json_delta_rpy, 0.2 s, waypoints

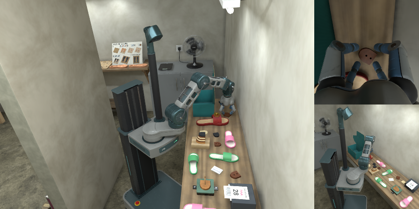R 213 636 44, -14 22 -97, 98 -11 -16, 63, tips 0 -41 158, 41 0 157, 0 41 158, -41 0 158. Base. Camera 1125 -752 1073, -69 53 -50, 65 75 -11

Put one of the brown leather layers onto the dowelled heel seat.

{"arm": {"position": {"x": 0.3, "y": -0.3, "z": 2.6}, "rotation": {"roll": -2.0, "pitch": -2.2, "yaw": 4.0}, "grip": 0.40, "thumb": {"thumb_x": 0.0, "thumb_y": -0.2, "thumb_z": 0.0}, "index": {"index_x": 1.2, "index_y": 0.0, "index_z": 0.2}, "middle": {"middle_x": 0.0, "middle_y": 0.9, "middle_z": 0.1}, "ring": {"ring_x": -0.8, "ring_y": 0.0, "ring_z": 0.1}}}
